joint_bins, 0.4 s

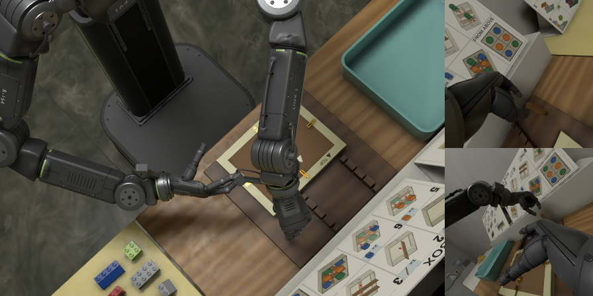R joints 3 47 -36 97 162 -29 -35, 442 -119 150, -5 100 0, 100 5 0, 81, tips 13 -10 103, 18 89 104, 3 90 105, -11 90 102, -24 88 86. L joints 79 -6 -105 46 66 -42 44, 638 -112 136, 0 0 -100, -91 42 0, 15, tips 12 -19 105, 13 -58 105, 5 -37 62, -8 -34 56, -18 -33 50. Torso joints 765. Base. Camera 860 -317 1457, -31 16 -94, 68 73 -10

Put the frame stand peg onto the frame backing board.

128 128 128 128 128 128 128 255 128 128 128 128 128 128 128 128 128 128 128 128 128 128 128 107 124 152 111 105 130 113 34 128 128 127 128 128 128 128 128 128 128 128 129 128 128 128 128 128 128 128
